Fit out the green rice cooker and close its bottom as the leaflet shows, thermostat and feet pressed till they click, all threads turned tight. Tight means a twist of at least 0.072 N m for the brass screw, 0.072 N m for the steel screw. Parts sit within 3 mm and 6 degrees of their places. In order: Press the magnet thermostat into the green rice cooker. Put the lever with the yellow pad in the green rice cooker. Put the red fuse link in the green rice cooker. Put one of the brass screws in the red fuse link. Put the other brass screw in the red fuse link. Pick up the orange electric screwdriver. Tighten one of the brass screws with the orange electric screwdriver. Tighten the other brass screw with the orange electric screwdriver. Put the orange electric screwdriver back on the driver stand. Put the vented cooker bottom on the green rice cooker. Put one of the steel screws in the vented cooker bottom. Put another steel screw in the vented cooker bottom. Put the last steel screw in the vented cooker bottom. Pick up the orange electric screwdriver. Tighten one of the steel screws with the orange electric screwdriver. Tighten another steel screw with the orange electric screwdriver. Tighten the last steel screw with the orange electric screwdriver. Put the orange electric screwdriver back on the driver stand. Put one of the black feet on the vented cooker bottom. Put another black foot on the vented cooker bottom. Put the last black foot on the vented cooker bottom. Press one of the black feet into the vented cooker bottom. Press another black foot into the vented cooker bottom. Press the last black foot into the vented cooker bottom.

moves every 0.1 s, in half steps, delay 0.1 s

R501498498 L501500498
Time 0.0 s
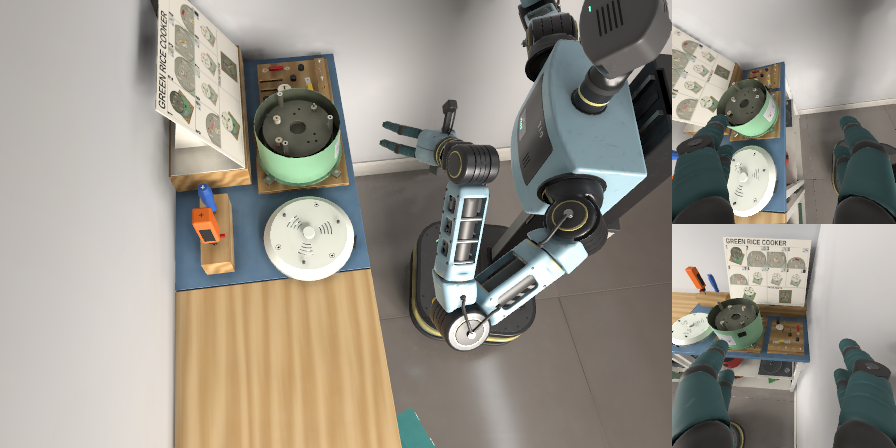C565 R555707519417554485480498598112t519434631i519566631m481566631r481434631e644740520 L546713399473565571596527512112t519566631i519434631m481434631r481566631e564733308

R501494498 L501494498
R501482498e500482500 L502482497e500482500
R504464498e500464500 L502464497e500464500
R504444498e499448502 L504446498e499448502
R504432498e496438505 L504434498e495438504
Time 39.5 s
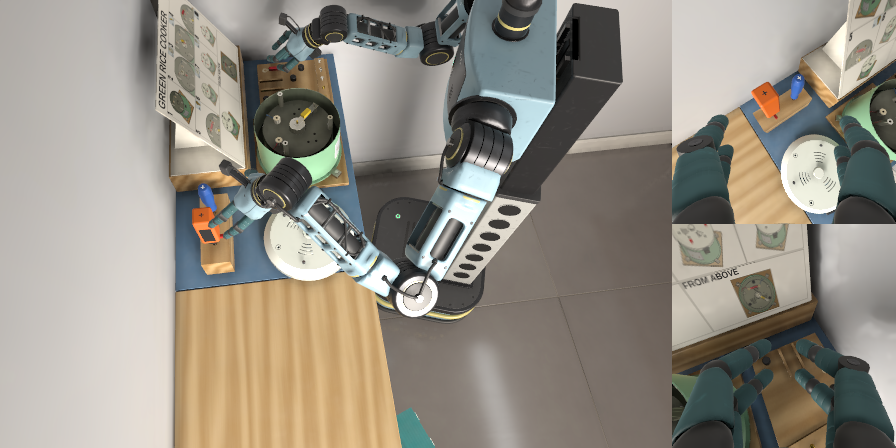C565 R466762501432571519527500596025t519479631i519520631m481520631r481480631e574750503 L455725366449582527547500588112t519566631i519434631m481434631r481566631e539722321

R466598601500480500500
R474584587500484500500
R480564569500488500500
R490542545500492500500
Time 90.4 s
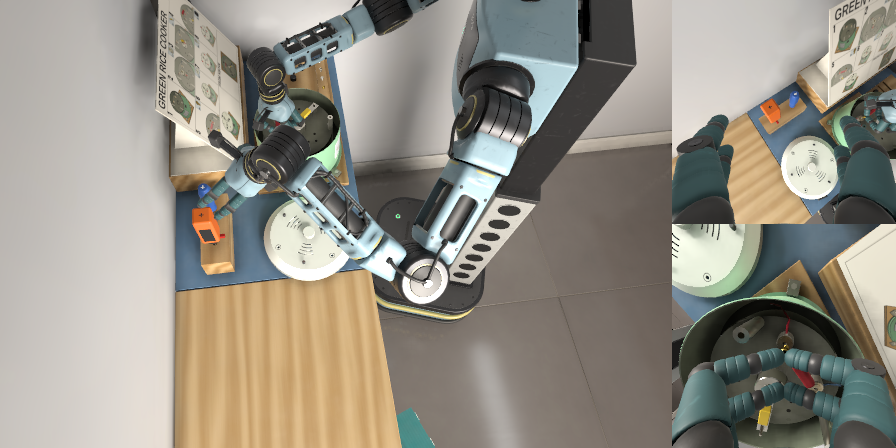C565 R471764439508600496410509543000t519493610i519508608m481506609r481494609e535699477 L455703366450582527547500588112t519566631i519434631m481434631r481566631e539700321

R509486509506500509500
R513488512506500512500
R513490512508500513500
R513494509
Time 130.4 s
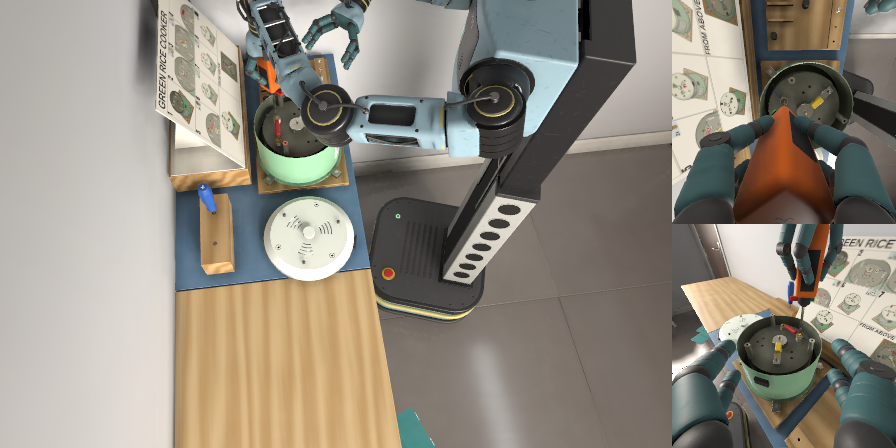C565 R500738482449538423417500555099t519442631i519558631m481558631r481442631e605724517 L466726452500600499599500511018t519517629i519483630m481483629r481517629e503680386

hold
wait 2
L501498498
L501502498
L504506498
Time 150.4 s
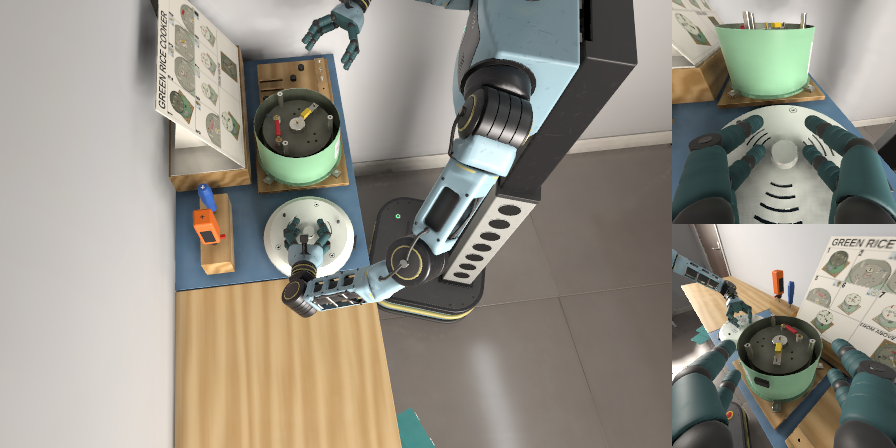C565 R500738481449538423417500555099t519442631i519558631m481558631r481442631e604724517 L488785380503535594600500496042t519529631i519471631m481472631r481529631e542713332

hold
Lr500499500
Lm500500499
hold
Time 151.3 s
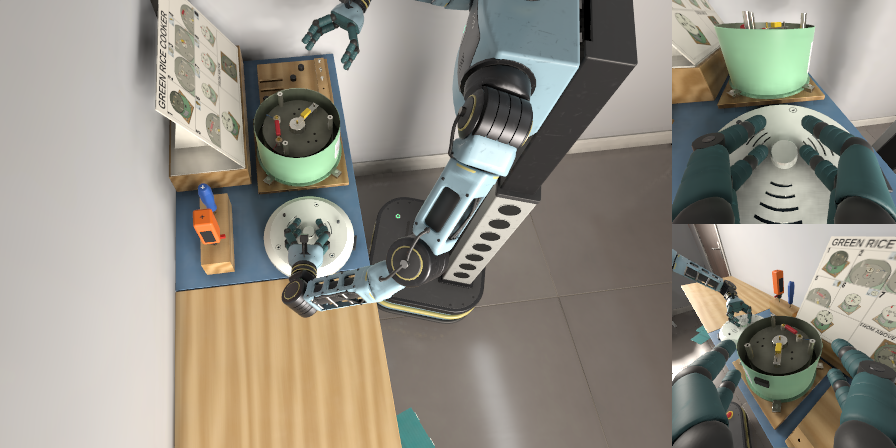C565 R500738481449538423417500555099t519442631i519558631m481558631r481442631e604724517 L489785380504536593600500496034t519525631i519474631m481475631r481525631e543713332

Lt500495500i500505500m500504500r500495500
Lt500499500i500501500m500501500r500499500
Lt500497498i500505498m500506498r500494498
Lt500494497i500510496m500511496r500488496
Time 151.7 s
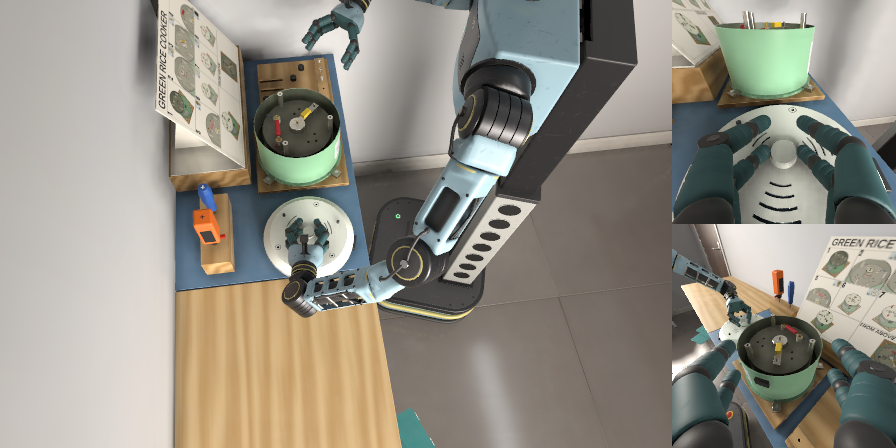C565 R500738481449538423417500555099t519442631i519558631m481558631r481442631e604724517 L489785380504536593600500496026t519521631i519478631m481477631r481522631e543713332

Lt500491497i500515495m500516495r500483494
Lt500493498m500516495
Li500507498
Lm500515495
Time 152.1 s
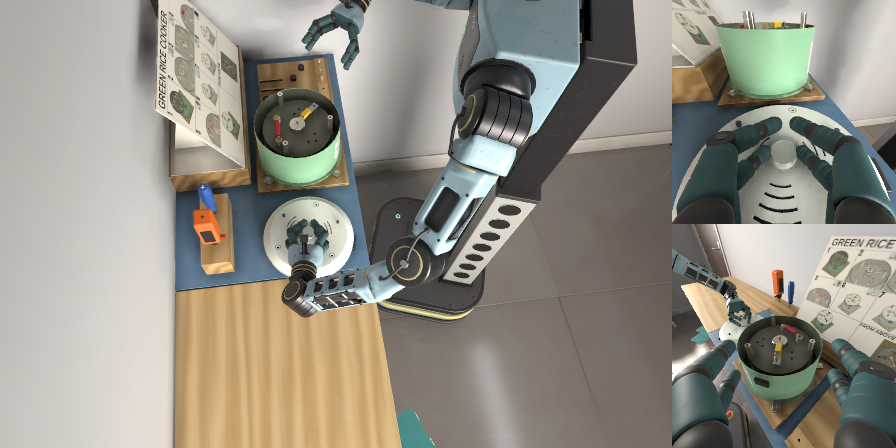C565 R500738481449538423417500555099t519442631i519558631m481558631r481442631e604724517 L489785380504536593600500496005t519512628i519492627m481478630r481521631e543713332

Lt500507503i500488504m500503500r500498500
Li500488505m500503501
Lm500504501
L502496501m500505500r500496500
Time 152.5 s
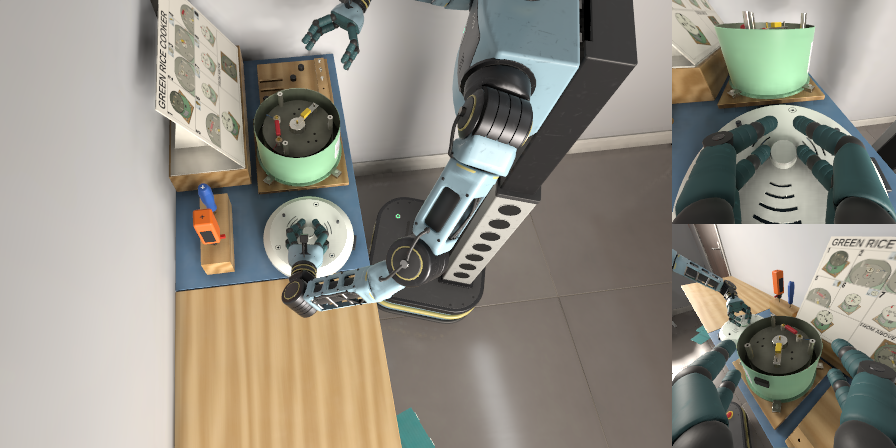C565 R500738481449538423417500555099t519442631i519558631m481558631r481442631e604724517 L489785380504536593600500496018t519518630i519484630m481478631r481522631e543713332

L502484501m500506500r500495500
L502468501i500499500m500506499
L500442500m500506499r500494499
L502418501m500507498r500493498
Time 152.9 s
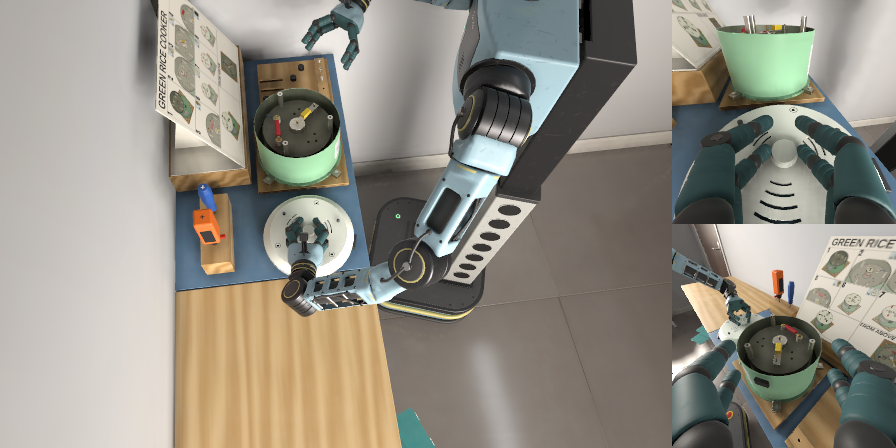C565 R500738481449538423417500555099t519442631i519558631m481558631r481442631e604724517 L488782380503536593600500496022t519519631i519481631m481478632r481522632e544712330

L502394504500496500500r500492498
L503376507500492500500
L505364511500490500500m500508497r500491497
L504360515503488500500
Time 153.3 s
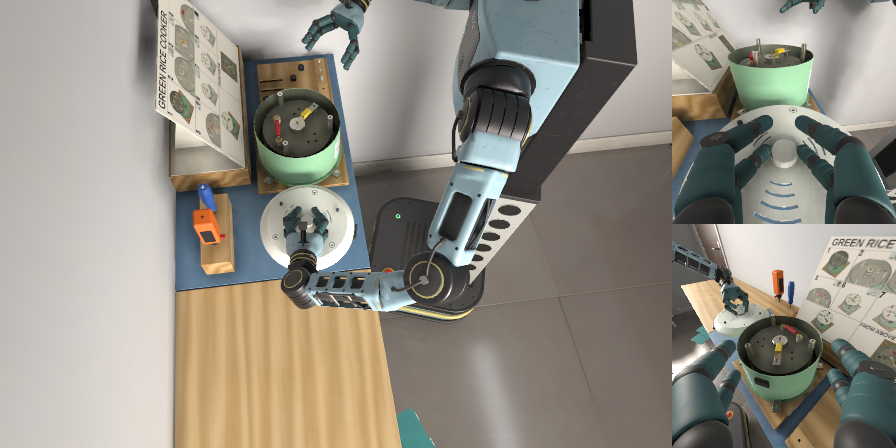C565 R500738481449538423417500555099t519442631i519558631m481558631r481442631e604724517 L488766380501537593600500499022t519519631i519481631m481479632r481522632e549704320

L504360525503486500500m500509497e534418446
L502368541503482500500r500490497e531426458
L498390570503476500500m500510497e523446472
L496420598502468501500e509464484
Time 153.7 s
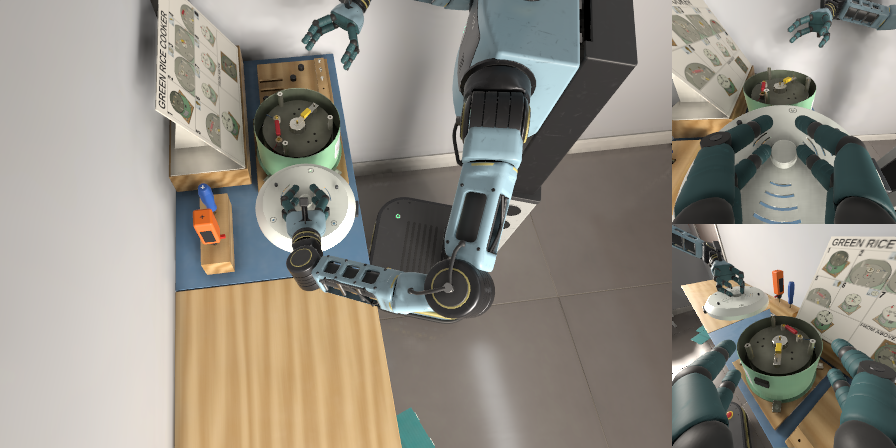C565 R500738481449538423417500555099t519442631i519558631m481558631r481442631e604724517 L488745384493537593600500508022t519519631i519481631m481478632r481522632e554690310

L494452621502464501500r500489496e497498500
L491476632502462501500m500511496e483522513
L488490629503462500500r500488496
L490496623502464501500m500512496
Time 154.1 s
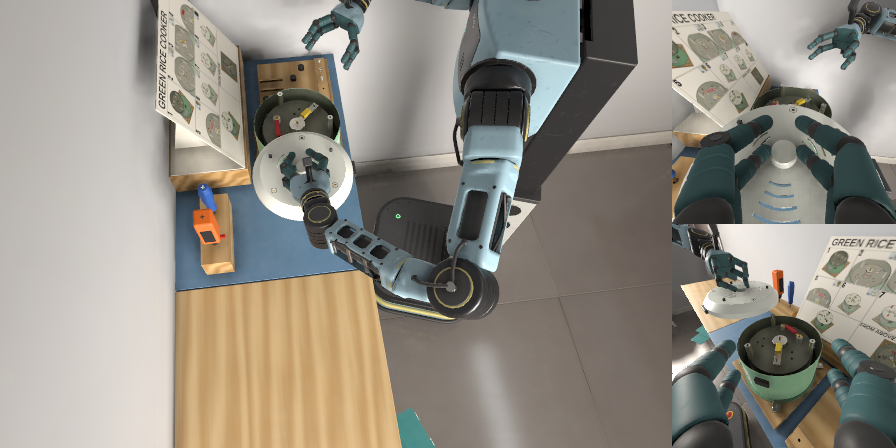C565 R500738481449538423417500555099t519442631i519558631m481558631r481442631e604724517 L486738402476537590596500526022t519519631i519481631m481478632r481521631e554687308

L492494610503468502500r500488496
L496492591503476502500r500487496
L498492570503482502500m500513496
L497494555502484501500
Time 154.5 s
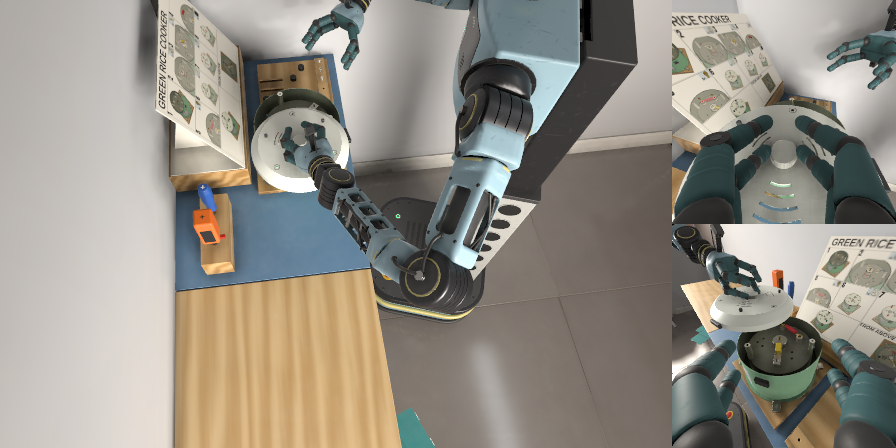C565 R500738481448538423417500556099t519442631i519558631m481558631r481442631e604724517 L484738419461536585591499542022t519519631i519481631m481479631r481521631e545689312

L494500545499484502500m500514496r500486496
L494504553497482500500e426486545
L492504579497476500500m500514495r500486495
L490508602497470500500m500515495r500485495
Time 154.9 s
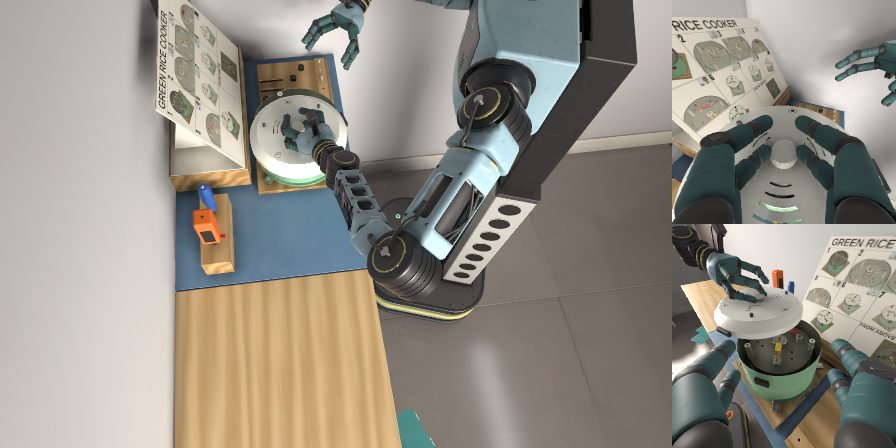C565 R500738481449538423417500555099t519442631i519558631m481558631r481442631e604724517 L482738428453534581586499551022t519519631i519481631m481479631r481521631e532684317

L493518606496468499500
L495528595496472499500
L498534570498478499500m500516495r500484495
L500532544500486500500
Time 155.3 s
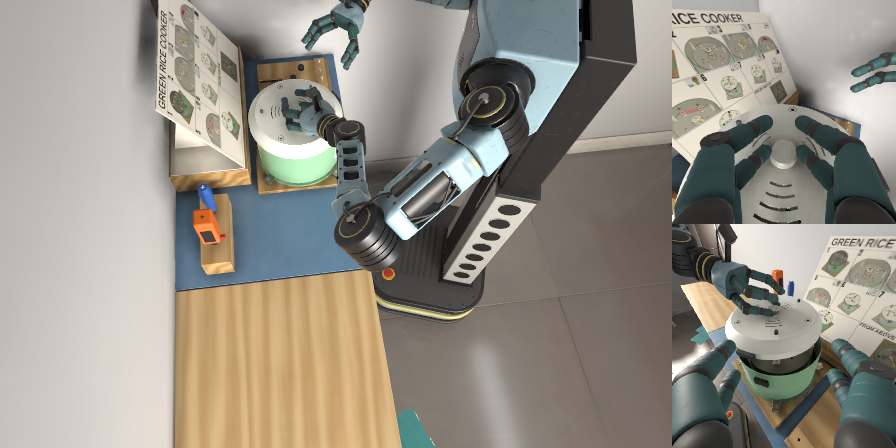C565 R500738482449538423417500556099t519442631i519558631m481558631r481442631e604724517 L480741443441536572577500564022t519519631i519481631m481479631r481521631e519689332

L501522523500492500500
Lm500517494r500483494
L503502502
Lr500482494
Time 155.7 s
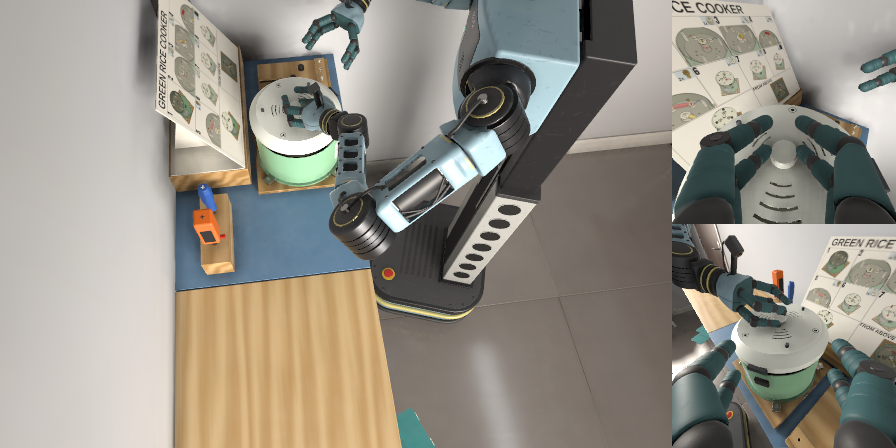C565 R500738482449538423417500555099t519442631i519558631m481558631r481442631e605724517 L480744448437536569574500567022t519519631i519481631m481479631r481521631e516695339

Lm500518494
hold
hold
Lm500519494r500481493
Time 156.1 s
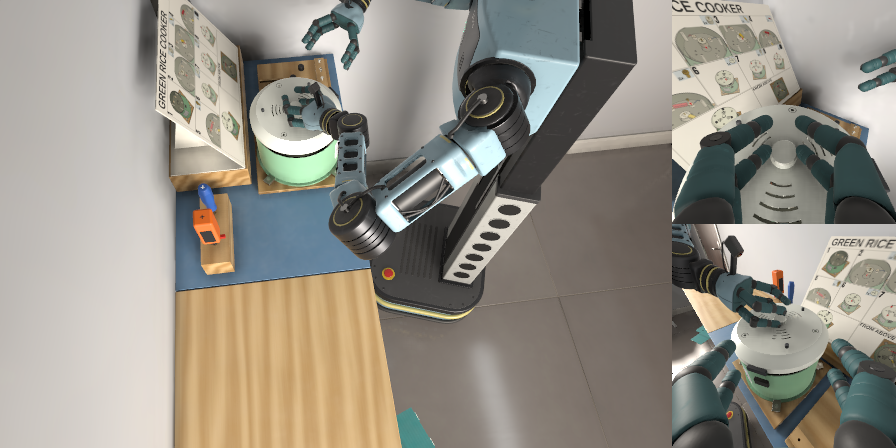C565 R500738482449538423417500555099t519442631i519558631m481558631r481442631e604724517 L480744448437536569574500567022t519519631i519481631m481479631r481521631e516695339

hold
Lm500519493
Lm500520493r500480493
hold
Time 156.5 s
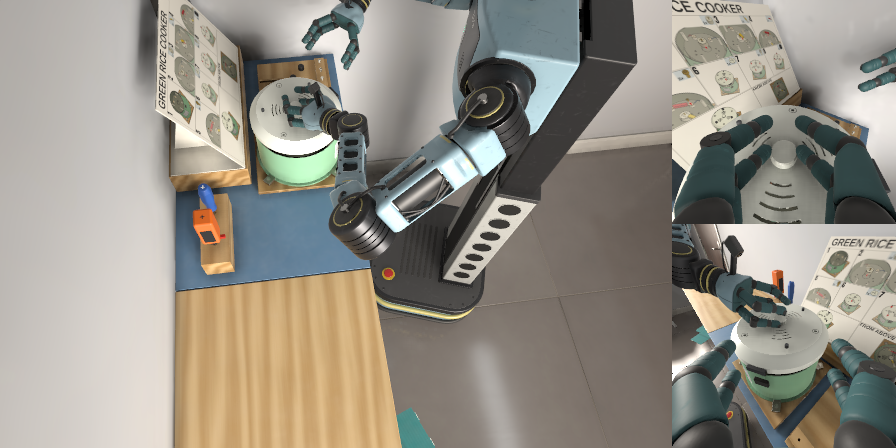C565 R500738482449538423417500555099t519442631i519558631m481558631r481442631e604724517 L480744448437536569574500567022t519519631i519481631m481479632r481521631e516695339

hold
L502508497r500479492
L504516495503500500500m500521492
L504524495
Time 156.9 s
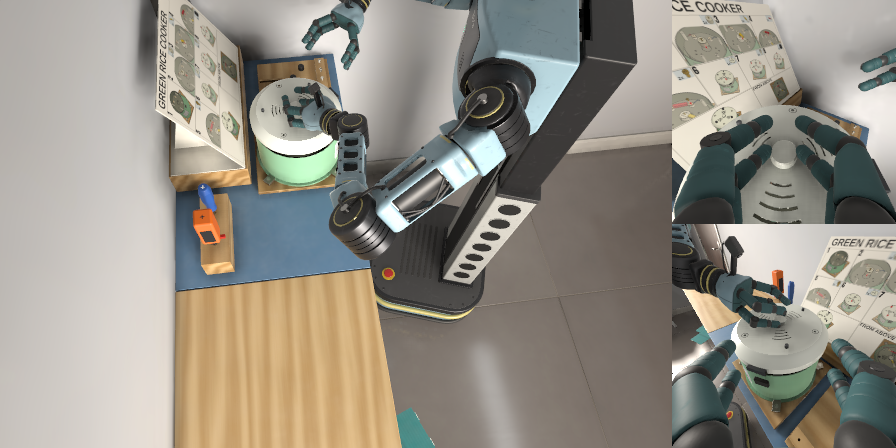C565 R500738482449538423417500555099t519442631i519558631m481558631r481442631e604724517 L480745448437536569574500567022t519519631i519481631m481479632r481521631e516695339

L504528495r500478492
L502530497
L501528498m500522492
L501518498
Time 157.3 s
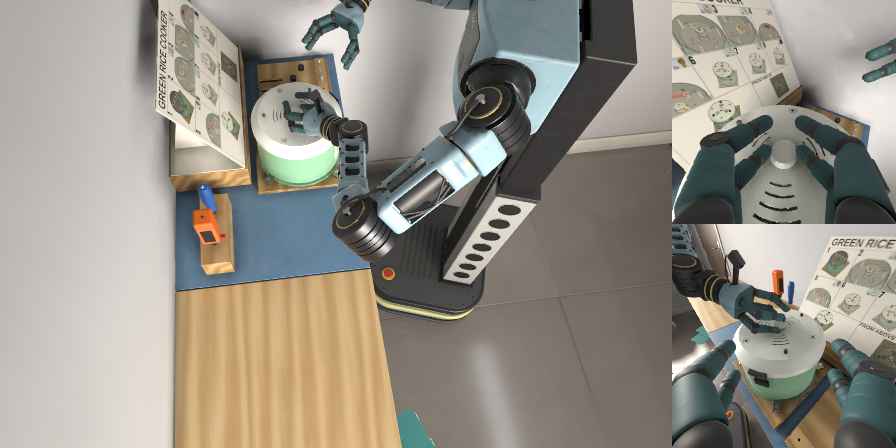C565 R500738482449538423417500555099t519442631i519558631m481558631r481442631e604724517 L480749447437535570574499567022t519519631i519481631m481479632r481521631e518697340

Lm500522491r500477491
Lm500523491
L503500500
Lr500476491
hold
Lm500524490
Lr500476490
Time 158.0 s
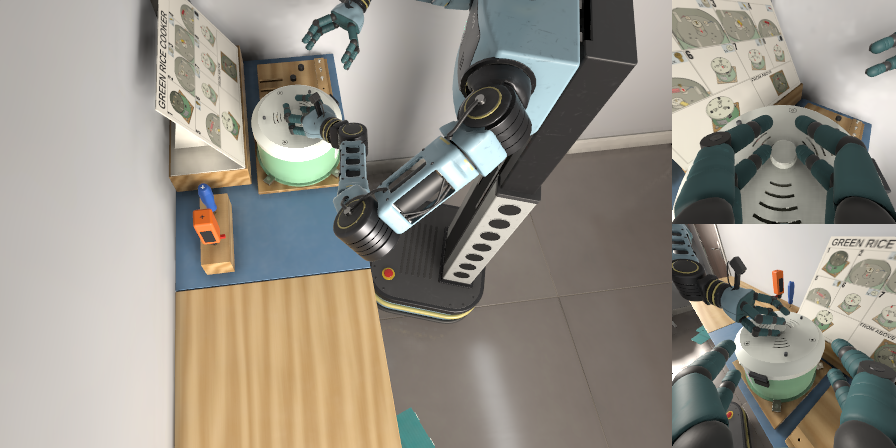C565 R500738482449538423417500555099t519442631i519558631m481558631r481442631e604724517 L480751447437535569574499567022t519519631i519481631m481479631r481521631e518699340

hold
Lr500475490
Lm500525490
hold
Lm500525489
Lr500474489
Lm500526489
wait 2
Lt500509500i500491500m500517492r500482492
Lm500516492r500484492
Lm500515492r500485492
Lm500514493r500486493
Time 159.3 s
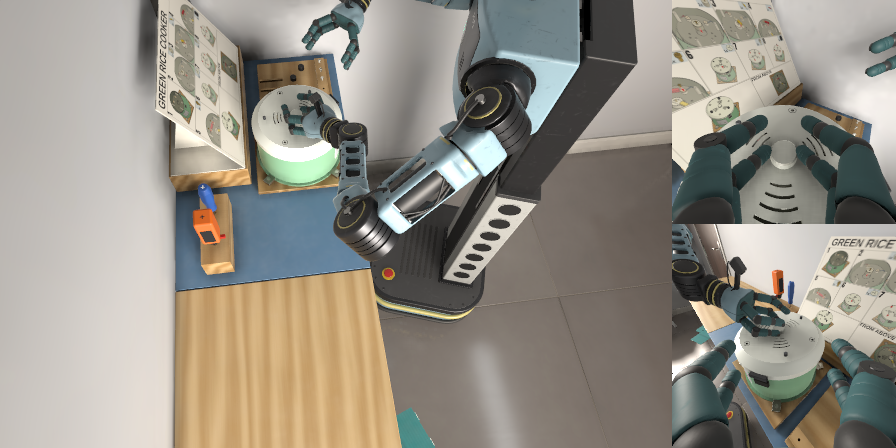C565 R500738482449538423417500555099t519442631i519558631m481558631r481442631e604724517 L480751447437535569574499567036t519526631i519474631m481479630r481521631e518699340

Lm500512494r500487494
Lm500511495r500488495
Lm500510496r500490496
L501498498500498500500m500509497r500491497
Lm500508498r500492497
L501496498m500507499r500493498
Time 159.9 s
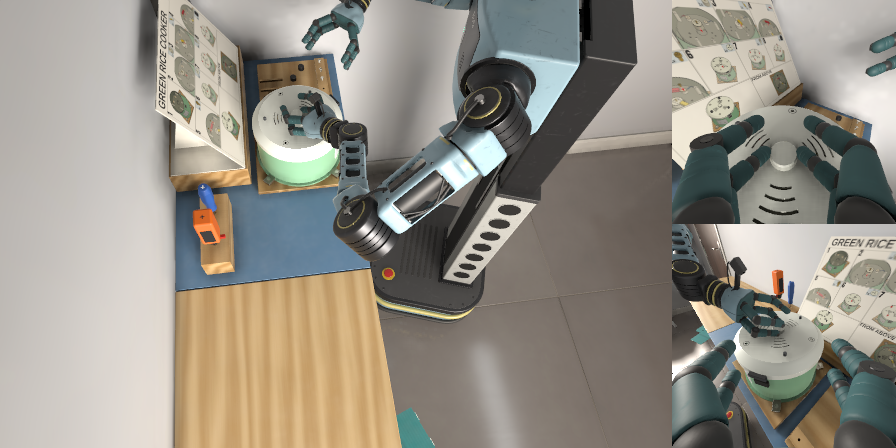C565 R500738482449538423417500555099t519442631i519558631m481558631r481442631e604724517 L480751447437535569574499568040t519528631i519472631m481478629r481521629e518699340

Lm500506499r500494499
L501494498m500505499r500496499
Lm500504500r500497500
L503494500m500502500r500498500
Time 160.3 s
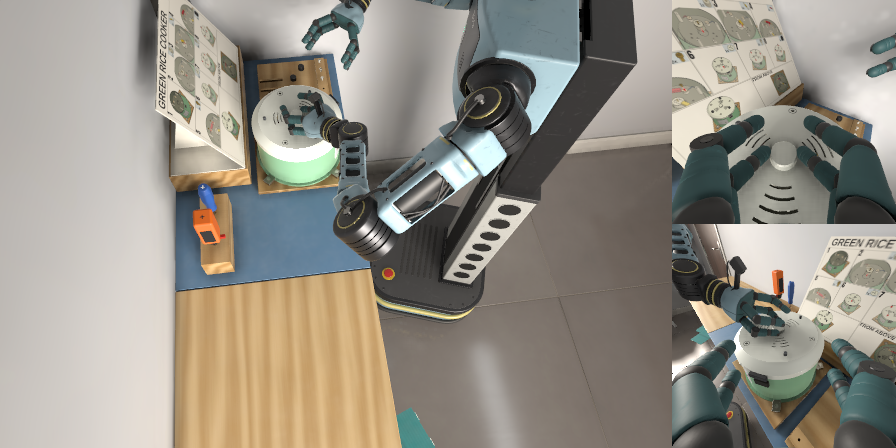C565 R500738482449538423417500555099t519442631i519558631m481558631r481442631e604724517 L480751447437535569573499568040t519528631i519472631m481478629r481522629e518699340

Lm500501500r500499500
Lr500500501
Lm500499501r500501501
Lm500498501r500502501
Lm500497501r500504501
Lm500496501r500505501
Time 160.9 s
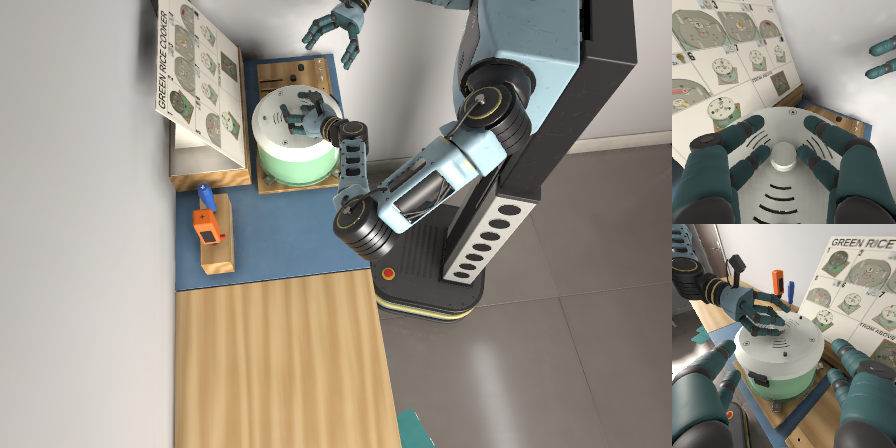C565 R500738482449538423417500555099t519442631i519558631m481558631r481442631e604724517 L480750447437535569573499568040t519528631i519472631m481476631r481524631e518698340

Lm500496500r500504500
hold
Lm500498500
L501492498t500502500i500498500m500497500r500503500
L501478498r500502500e491484496
L501456498t500505500i500495500m500494500r500506500
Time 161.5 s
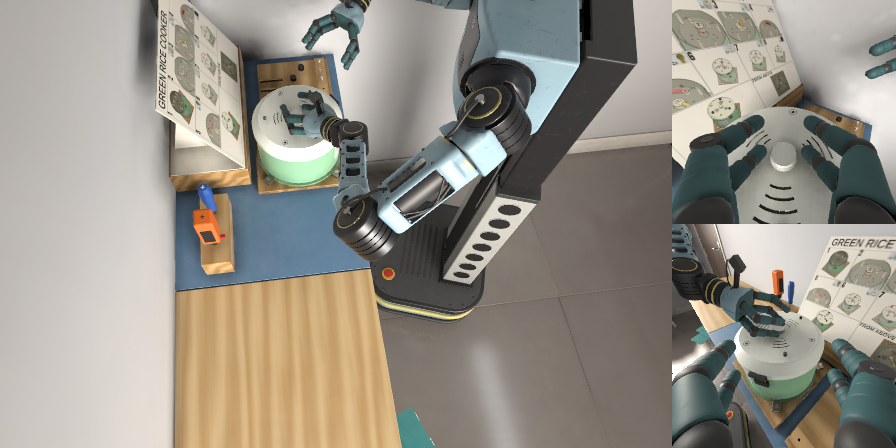C565 R500738482449538423417500555099t519442631i519558631m481558631r481442631e604724517 L480750447437535569573499568040t519528631i519472631m481472631r481528631e518698340

L503432500
L503414500t500507500i500493500m500492500r500508500
L503402500
L501408498t500506500i500494500m500494500r500506500
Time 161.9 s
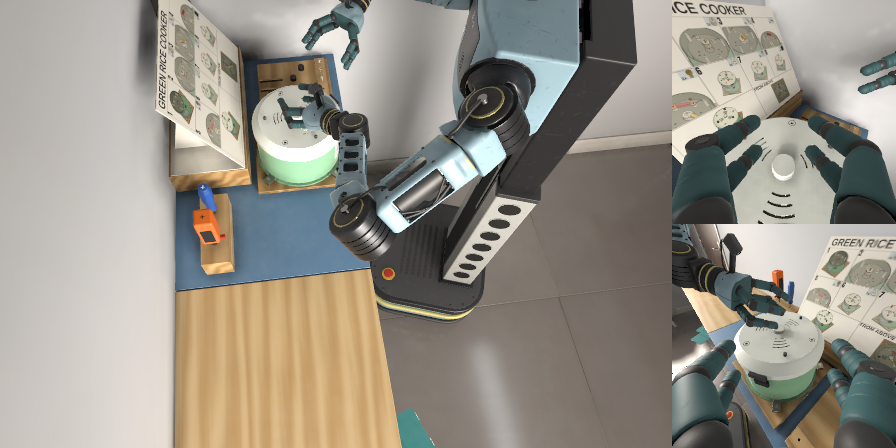C565 R500738482449538423417500555099t519442631i519558631m481558631r481442631e604724517 L480742447437535569573499568050t519533631i519467631m481467631r481533631e516693338

L503424500
L501448498m500498500r500502500
L502470501
hold
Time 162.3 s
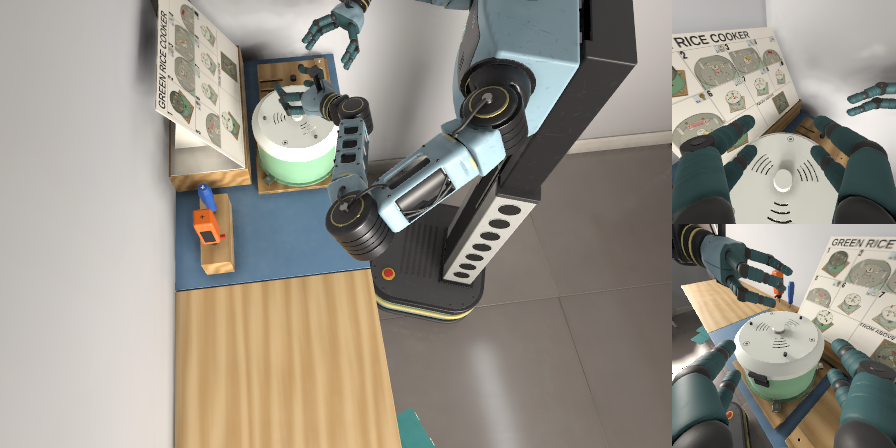C565 R500738482449538423417500555099t519442631i519558631m481558631r481442631e604724517 L480729447437536569573499568061t519539631i519462631m481461631r481539631e515687336

hold
L501496498
hold
hold
L500496500502502501500
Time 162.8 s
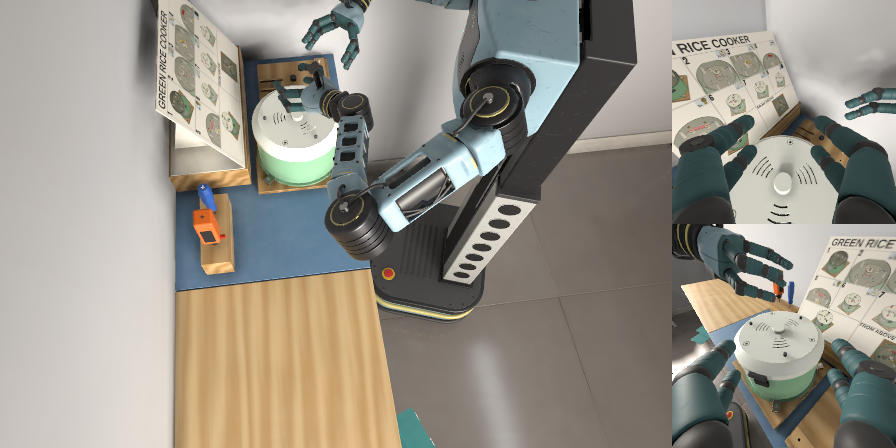C565 R500738482449538423417500555099t519442631i519558631m481558631r481442631e604724517 L480727447437535569573499568062t519539631i519461631m481461631r481539631e514687336

L494488508505504504500
L483472520510508507500
L470452535517516515500
L458430548522524521500e489492512
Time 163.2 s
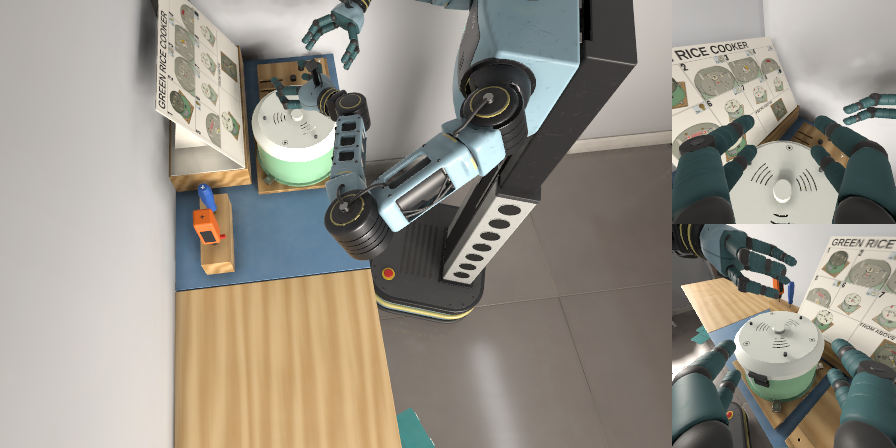C565 R500738482449538423417500555099t519442631i519558631m481558631r481442631e604724517 L478725449438532572575498566062t519539631i519461631m481461631r481539631e514686336

L449414557524534528500e487492515
L443404558522544531500e487494518
L438404551514550532500e487494518
L434416536499552532500e488496521
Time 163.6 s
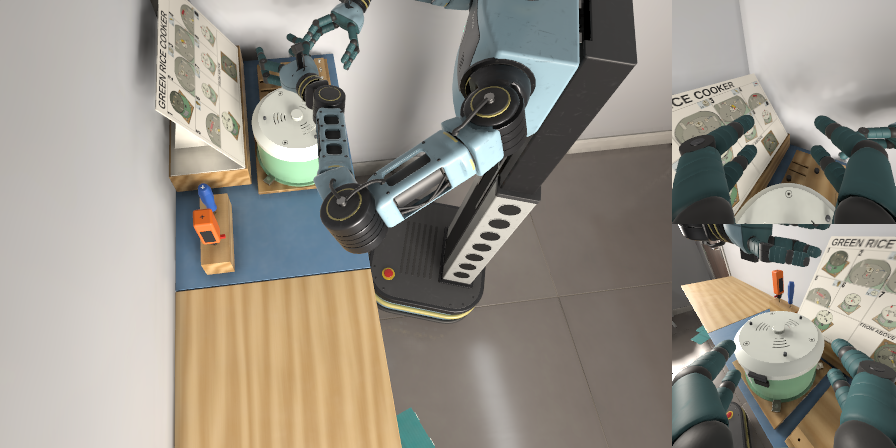C565 R500738482449538423417500555099t519442631i519558631m481558631r481442631e604724517 L470712458449514585586502551062t519539631i519461631m481461631r481539631e512685338

L423440514480550530500e486494522
L407470485461544523500e485494524
L384504446440530511500e484492525
L363534403424510496500e484494528
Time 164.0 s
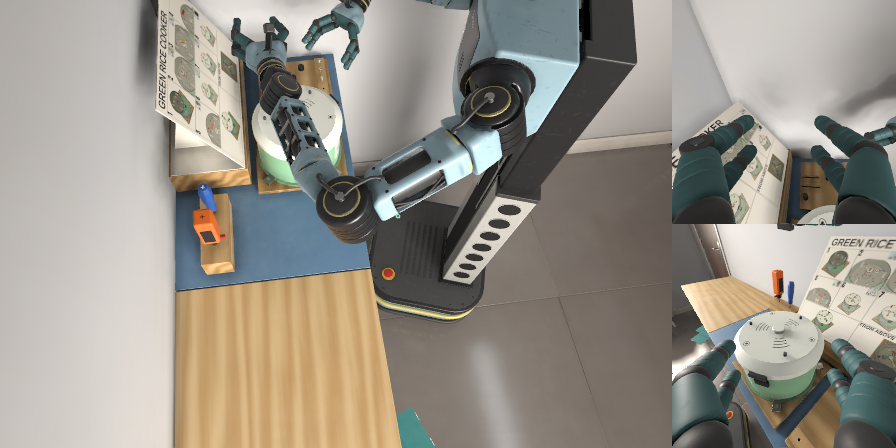C565 R500738482448538423417500556099t519442631i519558631m481558631r481442631e605724517 L458702461472517594595520525062t519539631i519461631m481461631r481539631e510684341

L349552354411488483500e486490527
L348564308406466469500e486490527
L363568267406446456500e485488524
L390564243410432447500e485486524
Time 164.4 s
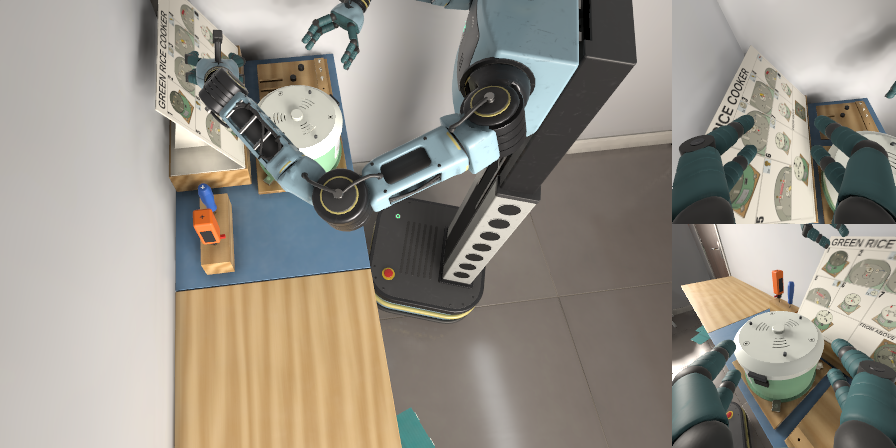C565 R500738482449538423417500555099t519442631i519558631m481558631r481442631e605724517 L435711439472558576596521519062t519539631i519461631m481461631r481539631e508683345

L429556234416422439500e488486523
L471544244425418436500e488488523
L507534268434420437500e489490522
L532524303445426443500e490494520
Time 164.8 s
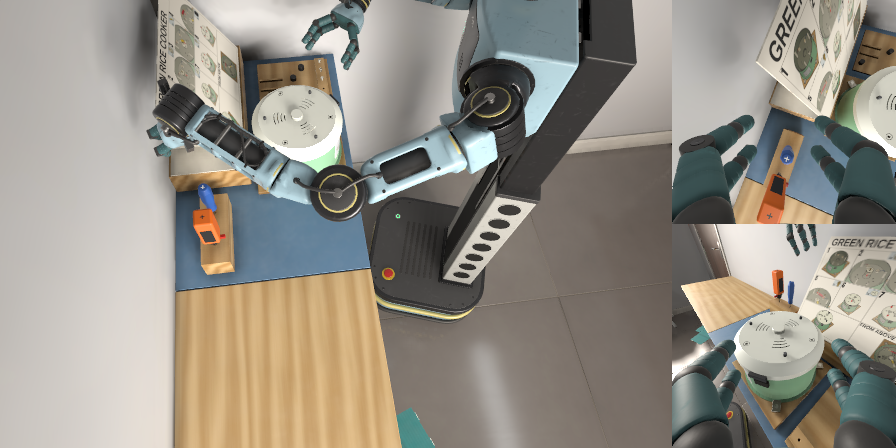C565 R500738481449538423417500555099t519442631i519558631m481558631r481442631e605724517 L423721397475592532586506550062t519539631i519461631m481461631r481539631e506681348

L544514344455438450500e492492519
L543508386465450460500e494494518
L536502427476466472500
L524500460
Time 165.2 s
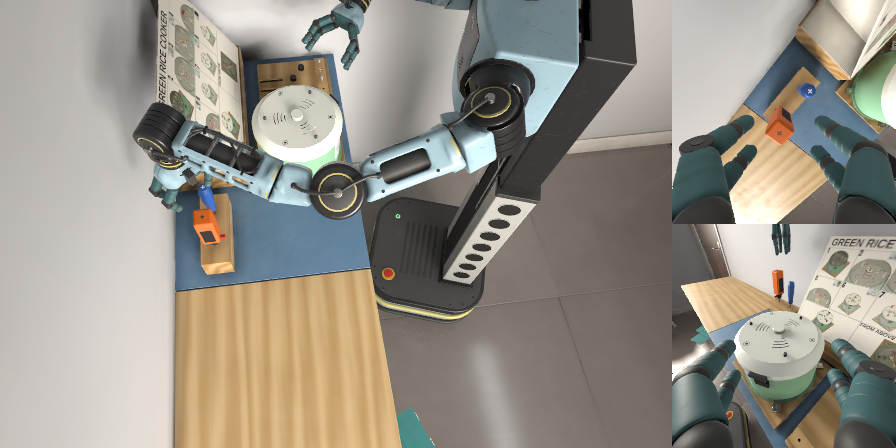C565 R500738481449538423417500555099t519442631i519558631m481558631r481442631e605724517 L429724372495600505565500576062t519539631i519461631m481461631r481539631e505681350

hold
L506498495497498498500
hold
hold
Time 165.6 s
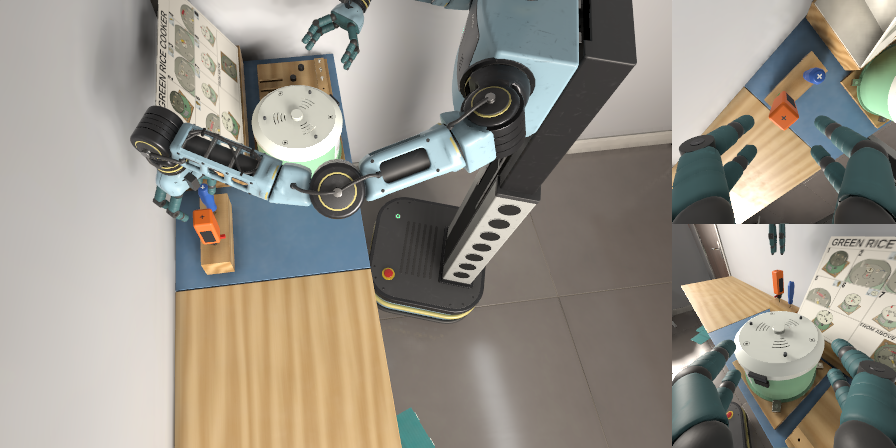C565 R500738481449538423417500555099t519442631i519558631m481558631r481442631e605724517 L431724368500600500561500579062t519539631i519461631m481461631r481539631e505681350

hold
R502504504502502497500t500504500i500497500m500496500r500504500 L503510500
R503510507505504494500t500513500i500489500m500488500r500513500 L504524501
R503520512508508489500i500489500m500488500 L504544501
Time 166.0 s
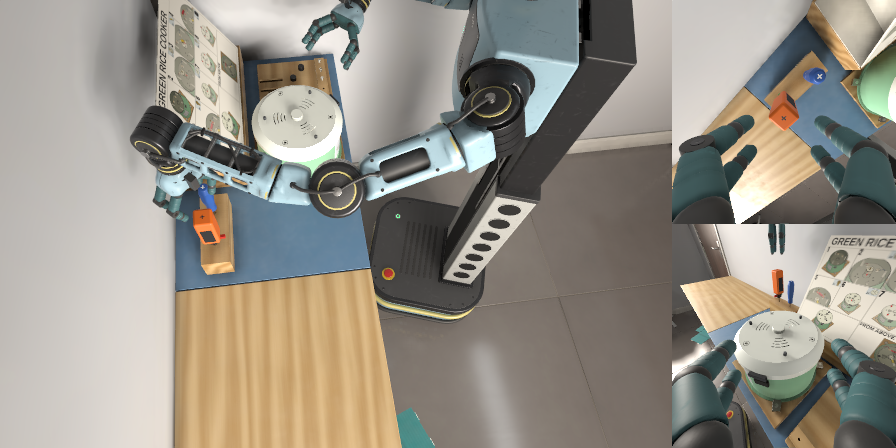C565 R500738482448538423417500556096t519444631i519557631m481556631r481444631e605724517 L431725368500600500561500579062t519539631i519461631m481461631r481539631e505680350

R503526517512512484500t500512495i500489499m500488497r500513495 L504556501
R503534520514514481500t500514486i500489491m500488489r500513487 L503558500
R504538522516516477500t500516482i500487486m500484484r500517482 L503550500
R504542525518516476500t500513486i500484483m500485484r500514485 L503532500
